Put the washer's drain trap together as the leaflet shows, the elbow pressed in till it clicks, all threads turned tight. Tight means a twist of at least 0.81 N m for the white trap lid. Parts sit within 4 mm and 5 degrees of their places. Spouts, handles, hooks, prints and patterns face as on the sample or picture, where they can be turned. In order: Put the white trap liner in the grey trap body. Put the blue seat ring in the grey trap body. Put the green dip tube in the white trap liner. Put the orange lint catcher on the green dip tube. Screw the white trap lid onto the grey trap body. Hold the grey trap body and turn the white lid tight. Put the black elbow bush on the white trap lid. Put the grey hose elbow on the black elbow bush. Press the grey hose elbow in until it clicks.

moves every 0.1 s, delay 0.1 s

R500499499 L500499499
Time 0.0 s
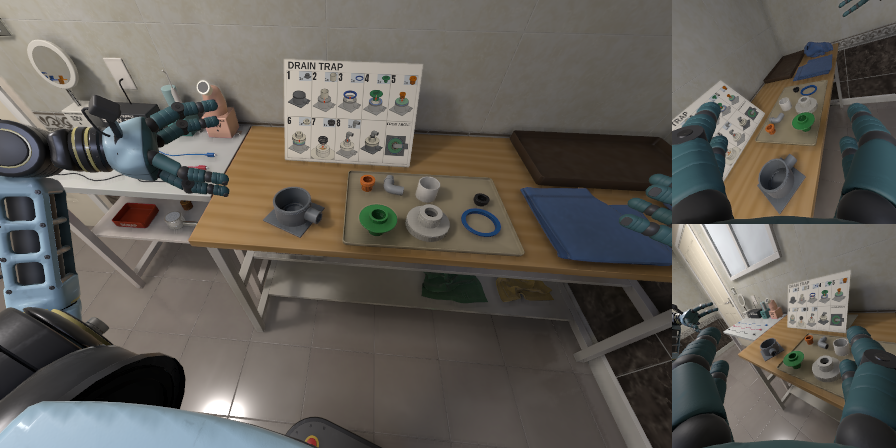C549 R595562309437507578574535557112t519434631i519566631m481566631r481434631e604605211 L451565340591521535525539412112t519566631i519434631m481434631r481566631e404609268 E522549

B504501504
B513505514
B525511528
L499502504 B537517541
B546522550
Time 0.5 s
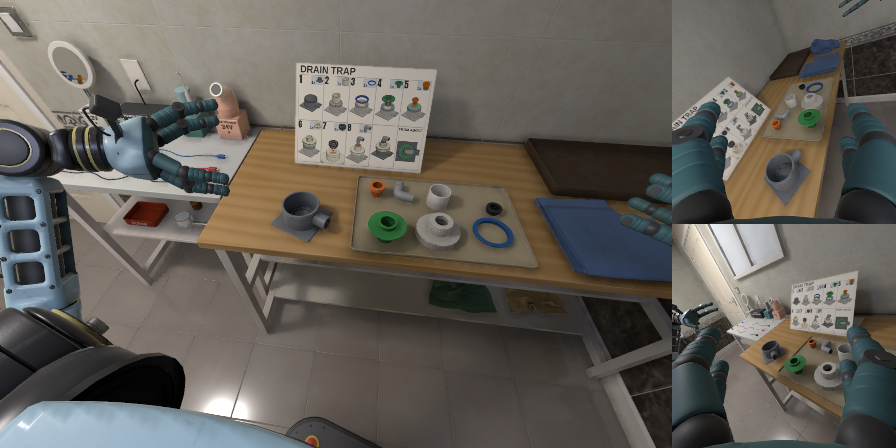C549 R595562309437507578574535557112t519434631i519566631m481566631r481434631e603605210 L451564341591521535525540412112t519566631i519434631m481434631r481566631e404609269 E522549

B552525557
B554526560
B553525559
R498499497 B548523554
B541519546
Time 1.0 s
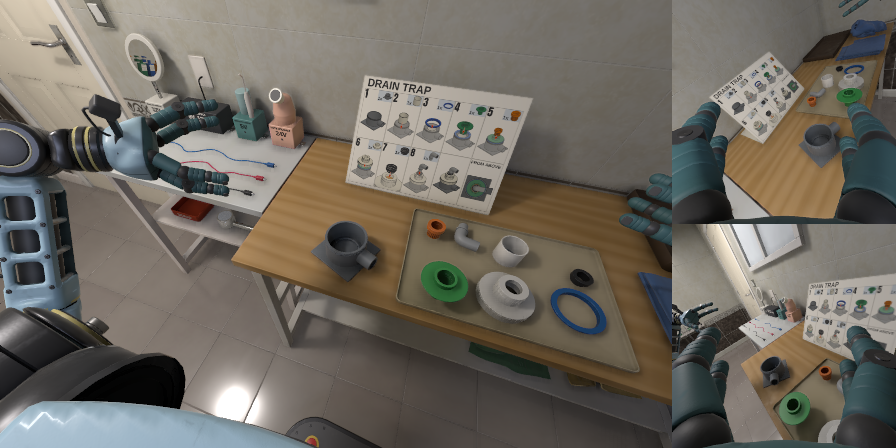C549 R595562309437507577574535557112t519434631i519566631m481566631r481434631e603605206 L451565340591521535525539411112t519566631i519434631m481434631r481566631e405608266 E522549

B531514535
B519508522
L501498495
hold
hold
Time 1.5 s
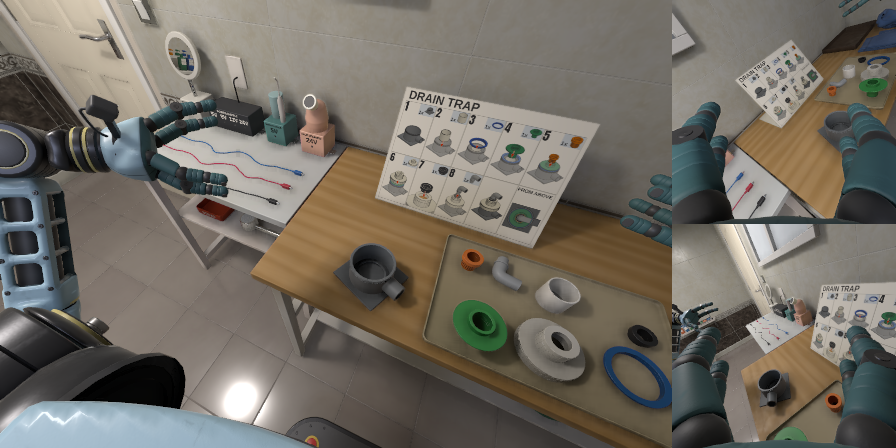C549 R595562308437507577574535557112t519434631i519566631m481566631r481434631e604605210 L451565339591521535525539411112t519566631i519434631m481434631r481566631e404608266 E522549

hold
hold
hold
hold
hold
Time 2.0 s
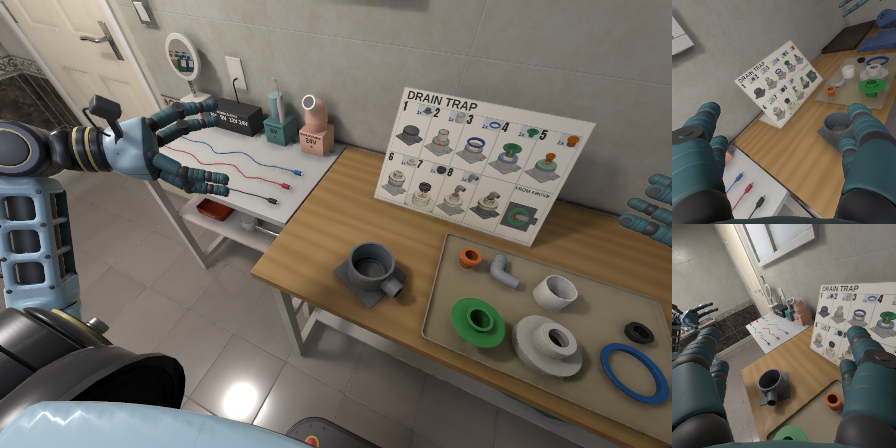C549 R595562309437507577574535557112t519434631i519566631m481566631r481434631e604605211 L451565340591521535525539411112t519566631i519434631m481434631r481566631e404608267 E522549

hold
hold
hold
E496500
E478501
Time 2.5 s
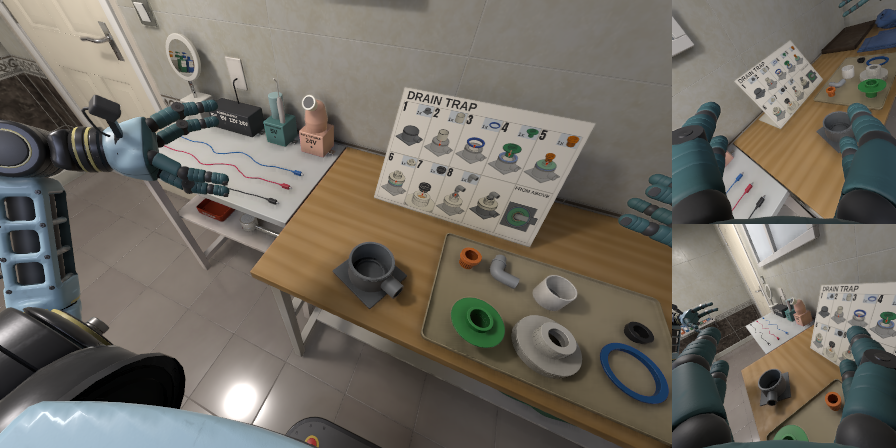C549 R595562309437507577574535557112t519434631i519566631m481566631r481434631e604605211 L451565340591521535525539411112t519566631i519434631m481434631r481566631e404609268 E522549

E448503
E413505
E384506
E366507
E363507
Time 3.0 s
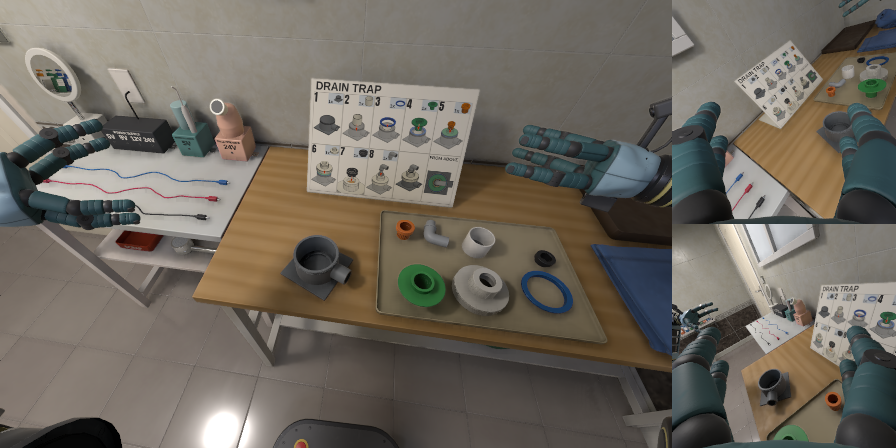C550 R560562338414507550549535580112t519434631i519566631m481566631r481434631e603605250 L414565316573521565555539426112t519566631i519434631m481434631r481566631e396608231 E501550

E375507
E401505
E437503
hold
hold
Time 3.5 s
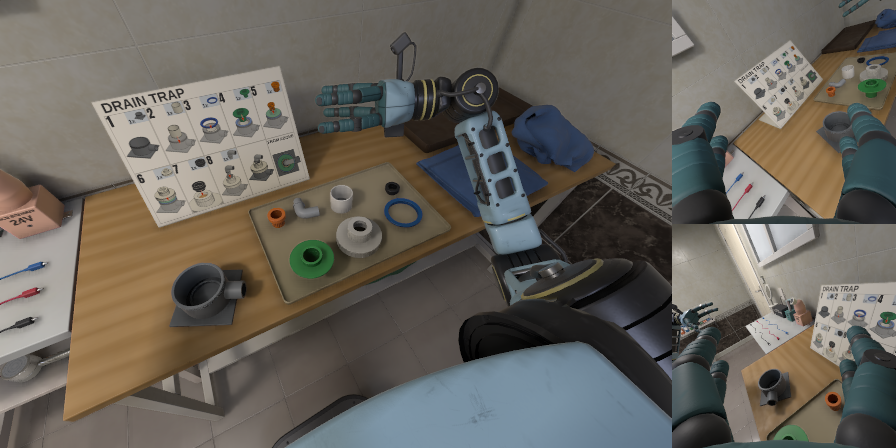C552 R493561354400507497500535594112t519434631i519566631m481566631r481434631e576604301 L381564258528521594586539466112t519566631i519434631m481434631r481566631e410607177 E470552

hold
hold
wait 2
R502509503501500493500t500504500i500496500m500496500r500504500 L503504503498502499500
R503520508501500486500t500512500i500488500m500488500r500512500 L505510507495504497500
R504533514501500477500 L508516511492507495500
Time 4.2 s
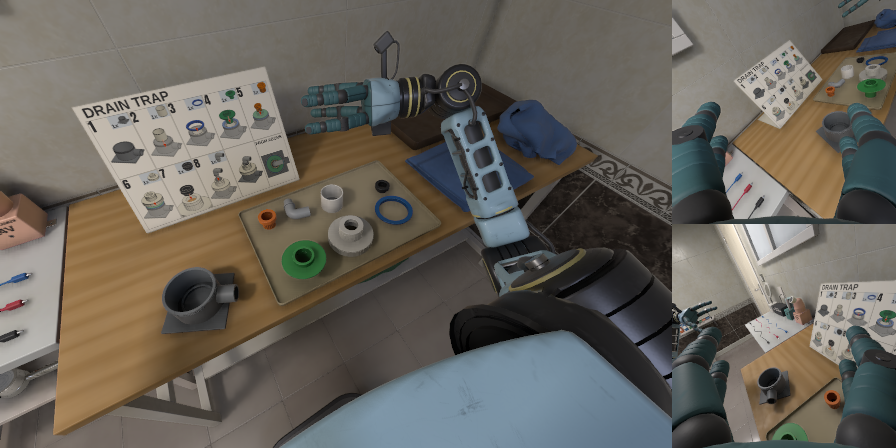C552 R490563354401510495498534594111t519436631i519564631m481564631r481436631e574604304 L380565256526521594586538467112t519566631i519434631m481434631r481566631e411607175 E468552

R504543519502500470500t500511500i500489500m500489500r500511500 L510521515490509494500
R505549521502500465500t500511499i500490499m500490499r500510499 L512526518487511493500
R505553523503500463500t500511500i500489500m500489500r500511500 L513529521485513493500
R506555524503500461500t500511500i500489500m500489500r500511500 L514532522484513493500
R506555524503500461500t500505500i500495500m500495500r500505500 L515533523483513492500
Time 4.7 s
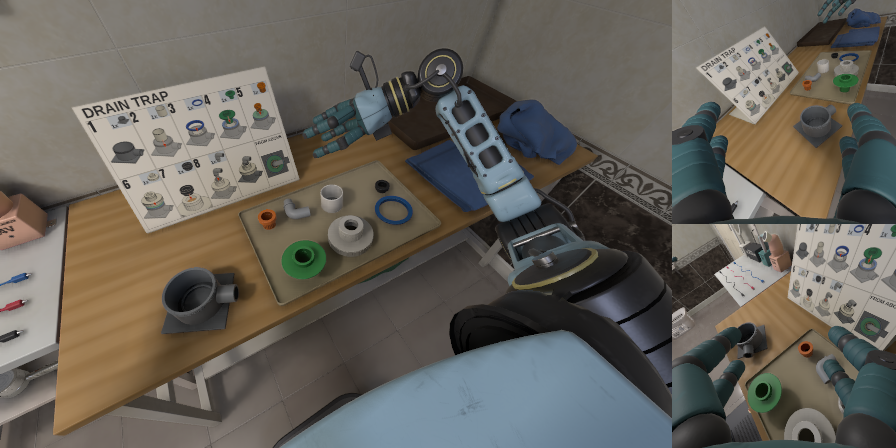C552 R491581361413549495511530595076t519455631i519547631m481547631r481453631e579593311 L385574263541533585583524450112t519566631i519434631m481434631r481566631e407604175 E468552

R506555524503501461500t500504500i500496500m500496500r500504500e479480525 L514531522483512493500
R506555524503501461500t500502500i500497500m500497500r500503500 L513528520484511494500
R505556524503501461500t500511499i500484499m500484499r500516499 L511524517486509495500
R504556524503500460500t500503500i500495500m500495500r500505500 L509520514489507496500
R503555523503500461500t500499500i500500499m500500499r500500499 L506513509
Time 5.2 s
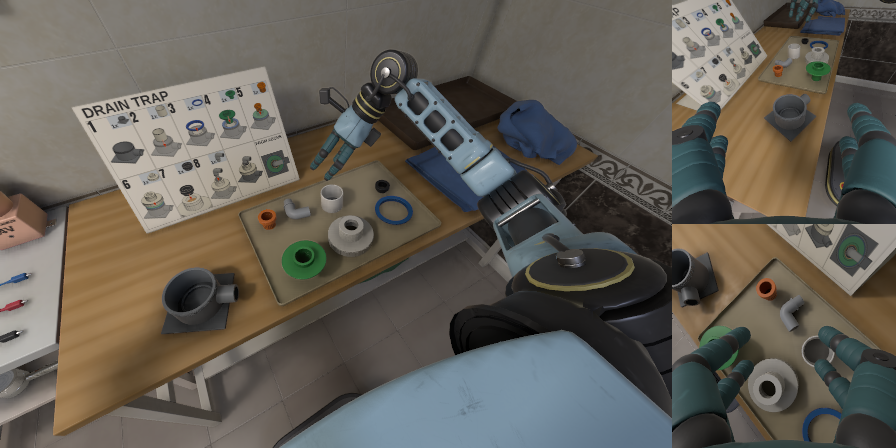C552 R494605371450586497524517596055t519464631i519536631m481536631r481464631e572585320 L390586271557545569576505435112t519566631i519434631m481434631r481566631e399598177 E468552

R502553522502500462500i500505500m500505500r500495500 L504507504496502499500
R502547519502500466500i500504500m500504500r500496500
R501540515502499472500
R501526510502499481500t500499500
hold
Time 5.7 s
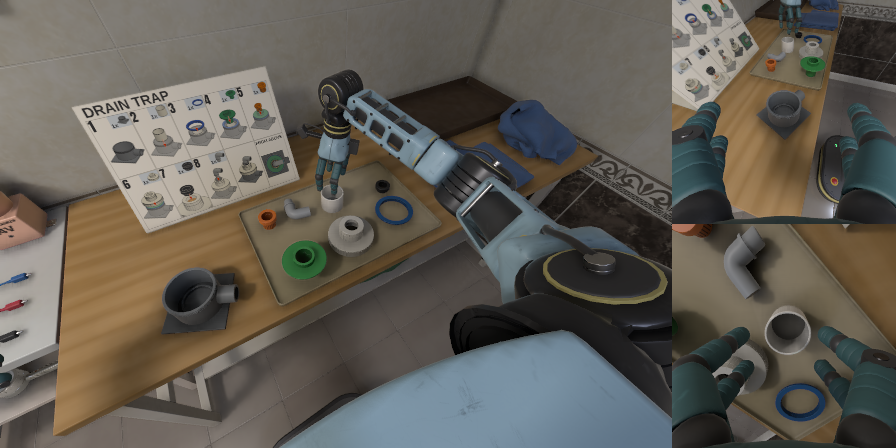C552 R496625380494600498528503596062t519461631i519539631m481539631r481461631e554582326 L392589272560547565574500433112t519566631i519434631m481434631r481566631e397596179 E468552

hold
R500501499501500499500
L501499499
hold
hold
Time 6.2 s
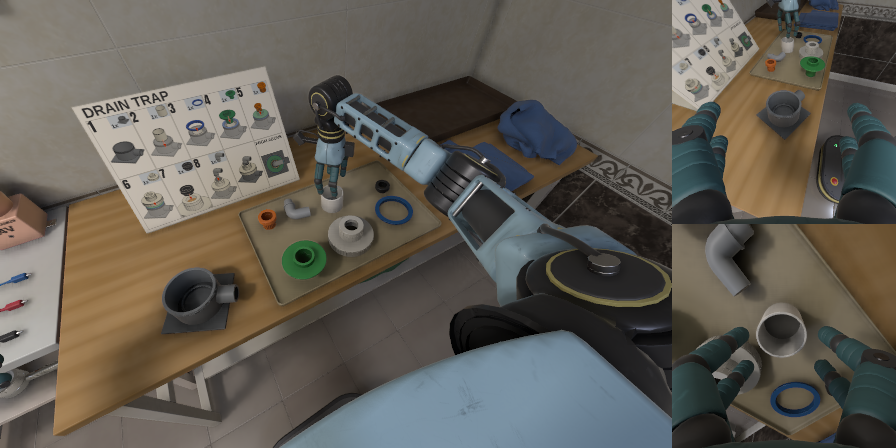C552 R496627381500600500528500596062t519461631i519539631m481539631r481461631e550581327 L391589272560547565574500433112t519566631i519434631m481434631r481566631e397596179 E468552

hold
R501499498
L502499499
hold
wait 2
R501507498 L501499499
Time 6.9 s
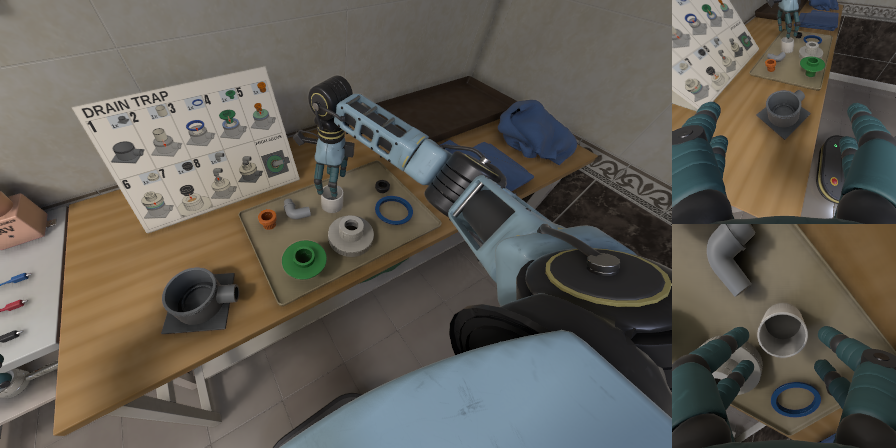C552 R496627380500600500528500596062t519461631i519539631m481539631r481461631e550581327 L392589272560547565574500433112t519566631i519434631m481434631r481566631e397596179 E468552

R502515498
R502521498
R501522498
R501519499
R501515499
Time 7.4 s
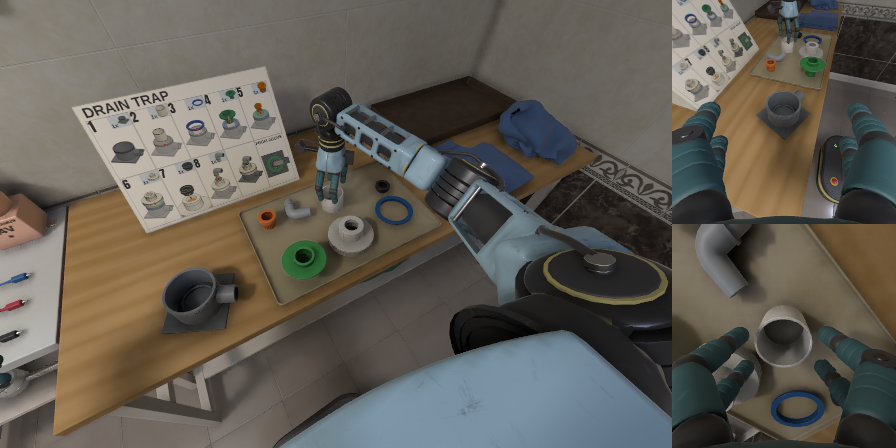C552 R496633380500600500528500596062t519461631i519539631m481539631r481461631e550583326 L392589272560547565574500433112t519566631i519434631m481434631r481566631e397596179 E468552

R501509499
hold
hold
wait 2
Rt500505500i500495500m500495500r500505500
hold
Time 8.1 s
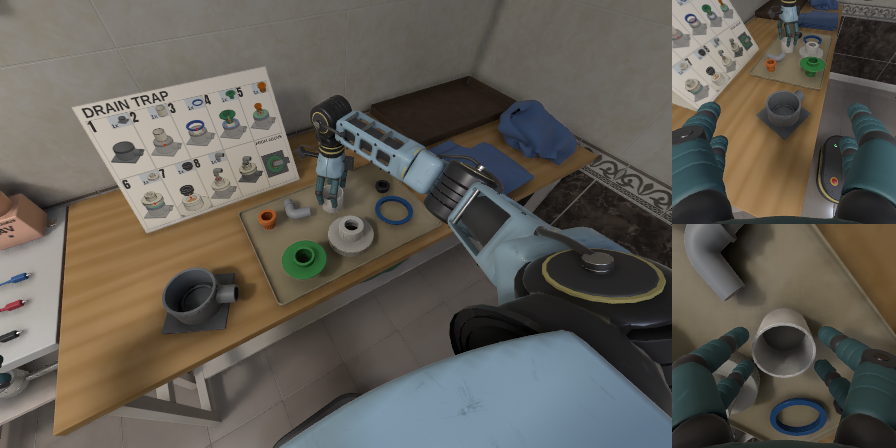C552 R496636380500600500528500596062t519461631i519539631m481539631r481461631e550584326 L392589272560547565574500433112t519566631i519434631m481434631r481566631e397596179 E468552

Rt500505500i500495500m500495500r500505500
Rt500505500i500495500m500495500r500505500
Rt500505500i500495500m500495500r500505500
Rt500501500i500498500m500498500r500502500
Rt500505499i500492499m500492499r500508499
Rt500509498i500485497m500485497r500514497
Rt500511497i500483496m500483496r500517496
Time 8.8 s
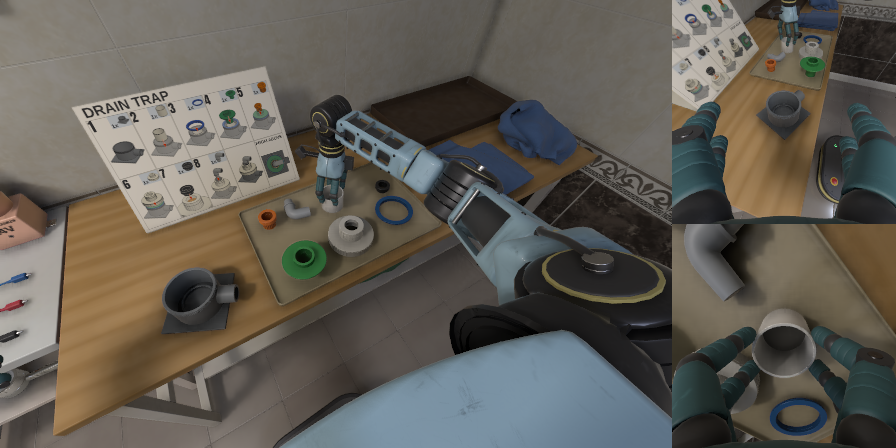C552 R496636380500600500528500596049t519468631i519532631m481532631r481468631e550584326 L392589272560547565574500433112t519566631i519434631m481434631r481566631e397596179 E468552

Rt500510498
hold
hold
R501488499501499500500
R500476498501497500500
R495461494500493500500e498491504
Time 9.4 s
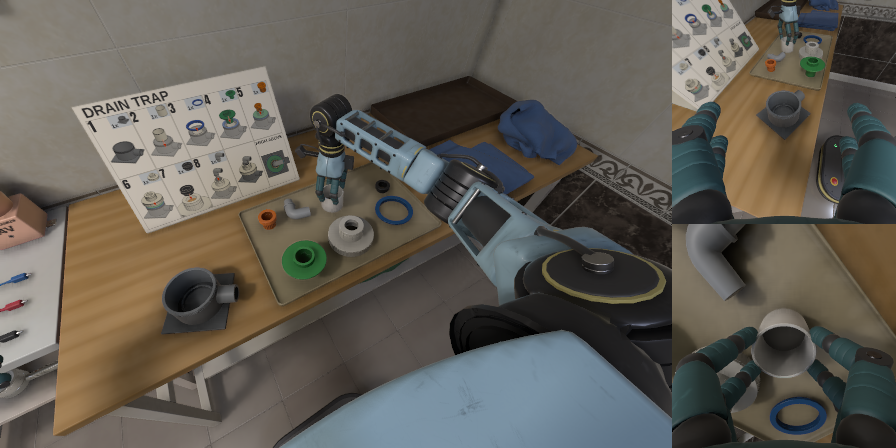C552 R496635380500600500527500596045t519469630i519531631m481531631r481470631e550584326 L392589272560547565574500433112t519566631i519434631m481434631r481566631e397596179 E468552

R487454488500489500500
R472460476500486500500
R459472465500484500500
R449483457500484500500
R445488454499484500500e470496500
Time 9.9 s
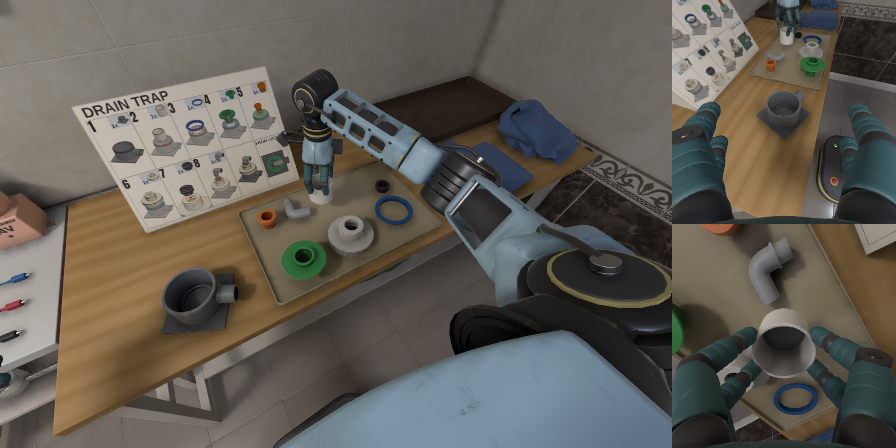C552 R487621372500600501511499599045t519469630i519531631m481531631r481470631e548581327 L392588272560547565574500432112t519566631i519434631m481434631r481566631e397596179 E468552

R444490452499484500500e469491501
R445490452499484500500e467488501
R446491451500484500500
R447492450500484500500e463489497
R448492448500484500500e462488495
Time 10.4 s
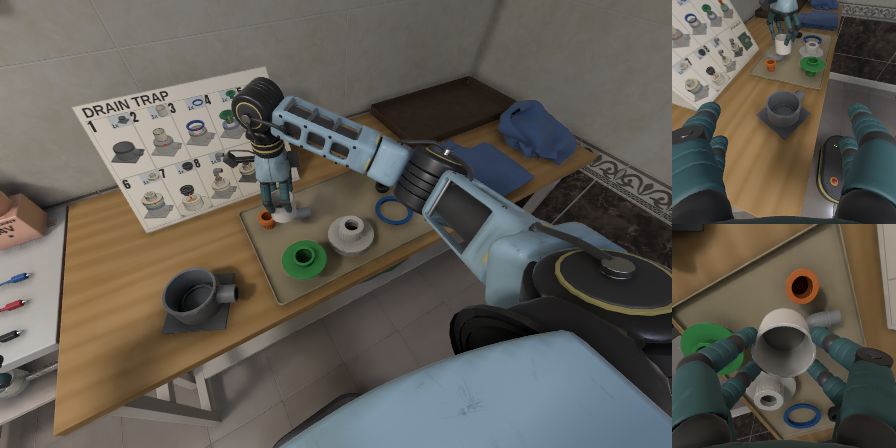C552 R465617354501600501489499599045t519469630i519531631m481531631r481470631e537578327 L392589272560547565574500433112t519566631i519434631m481434631r481566631e397596179 E468552

R449493446499484501500
R451494445499484501500
R452495444499484501500
R453496444500484500500
R454497443500484500500
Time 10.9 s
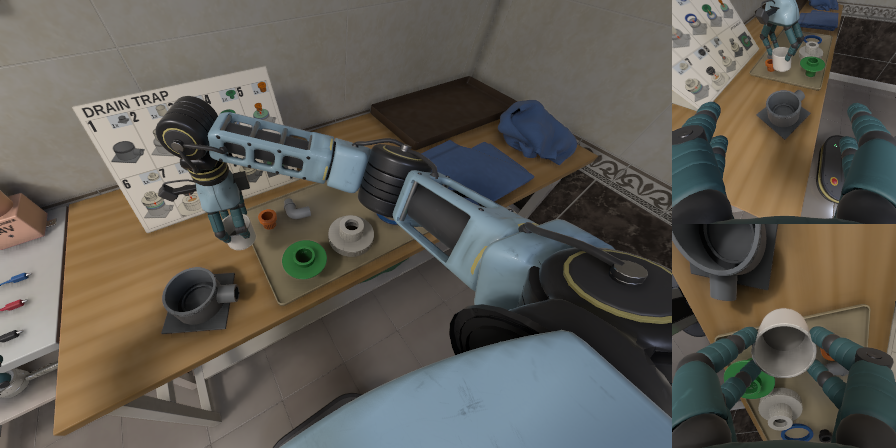C552 R445615333501600500468500595045t519469630i519531631m481531631r481470631e521575324 L392589272560547565574500433112t519566631i519434631m481434631r481566631e397596179 E468552

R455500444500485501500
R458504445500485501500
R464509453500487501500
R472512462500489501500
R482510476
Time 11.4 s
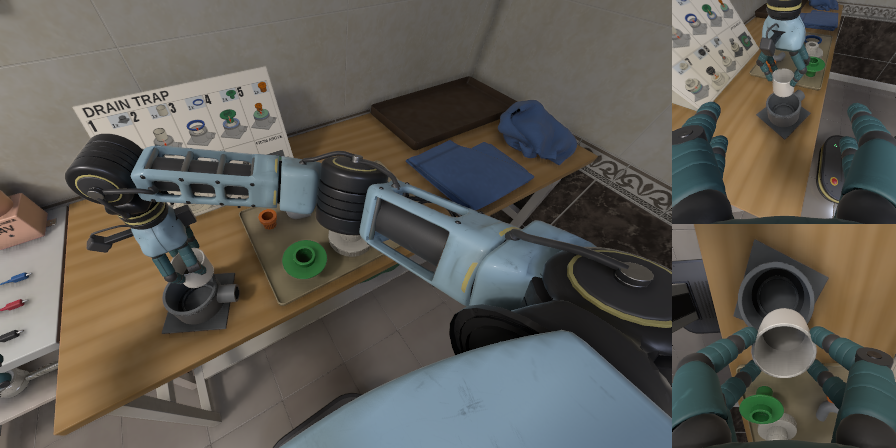C552 R428616312501600501450500586045t519469630i519531631m481531631r481470631e505572315 L392589272560547565574500433112t519566631i519434631m481434631r481566631e397596179 E468552

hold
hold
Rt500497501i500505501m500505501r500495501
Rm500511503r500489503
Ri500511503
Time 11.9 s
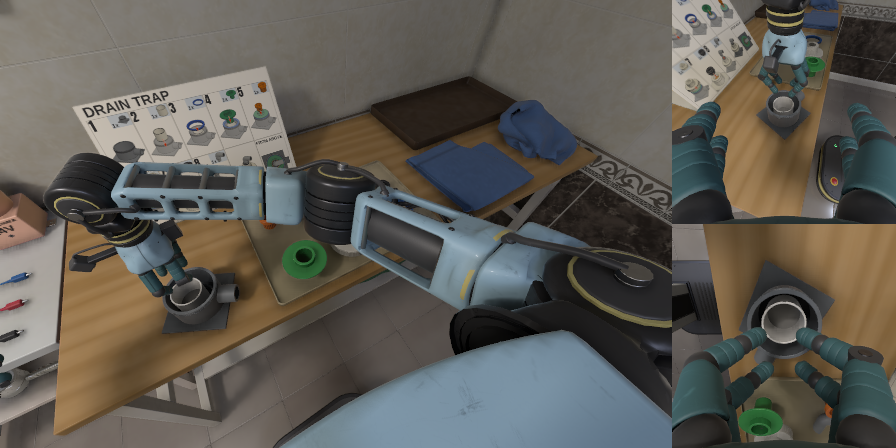C552 R424618308500600501446500584030t519475630i519521629m481521629r481479629e501572311 L392589272560547565574500433112t519566631i519434631m481434631r481566631e397596179 E468552

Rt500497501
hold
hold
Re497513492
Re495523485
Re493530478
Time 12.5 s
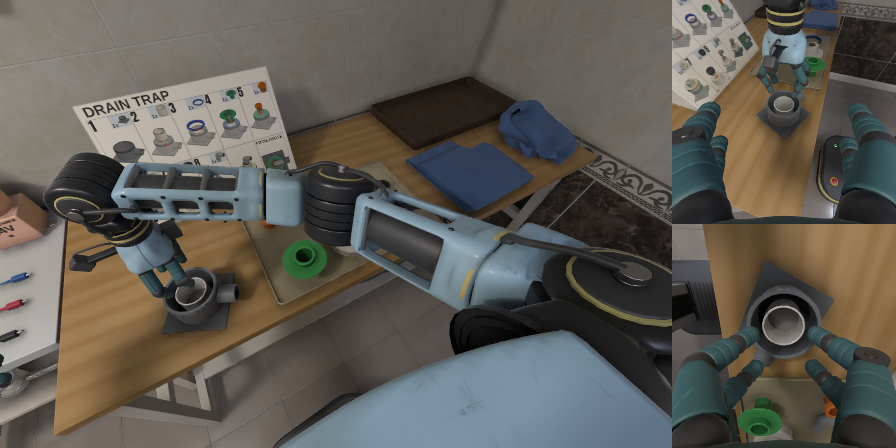C552 R424618308500600501446499584043t519470631i519529631m481529631r481471631e501573311 L392589272560547565574500433112t519566631i519434631m481434631r481566631e397596179 E468552

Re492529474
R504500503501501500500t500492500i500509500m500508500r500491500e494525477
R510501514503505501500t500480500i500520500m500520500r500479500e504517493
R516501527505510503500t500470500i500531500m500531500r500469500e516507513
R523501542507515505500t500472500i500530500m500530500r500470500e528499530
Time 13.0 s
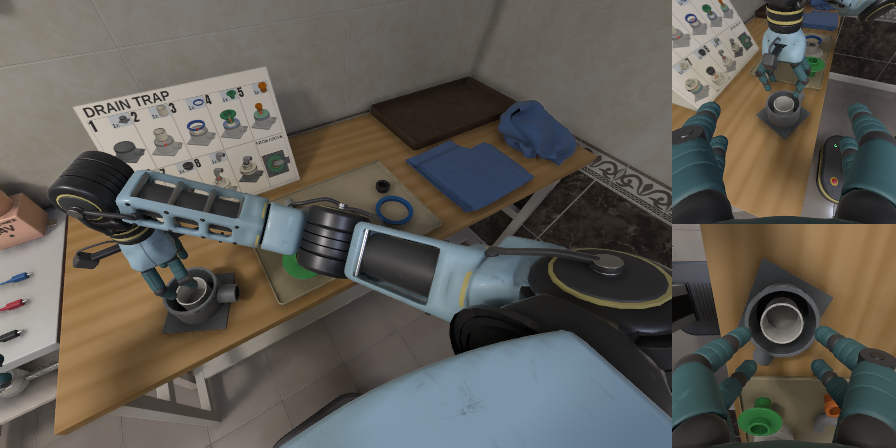C552 R425618310499600501448498585066t519458632i519540632m481540632r481460632e499584303 L392589272560547565574500433112t519566631i519434631m481434631r481566631e397596179 E468552

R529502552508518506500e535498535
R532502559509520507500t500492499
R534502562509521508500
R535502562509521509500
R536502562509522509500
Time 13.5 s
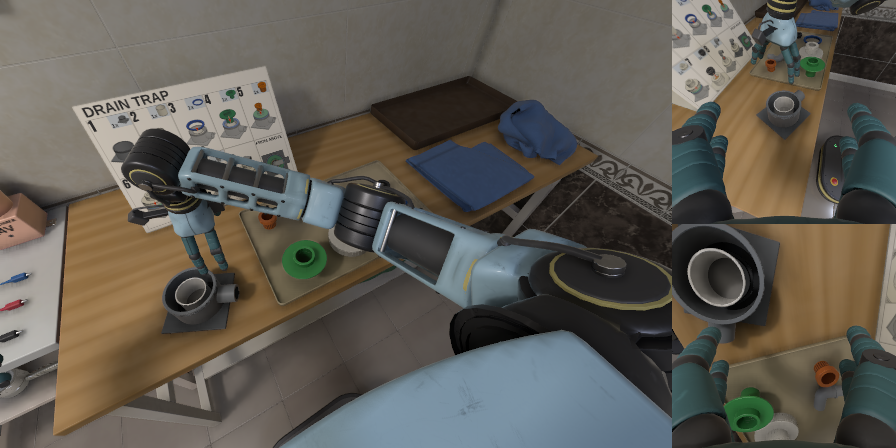C552 R436619331492599513472485595112t519435631i519566631m481566631r481434631e512584315 L392588272560547565574500433112t519566631i519434631m481434631r481566631e397596179 E468552

R539502561509522510500e541510514
R542503559509522511500
R547504555509523512500
R552504551509523514500
R557504545509523515500e559515501
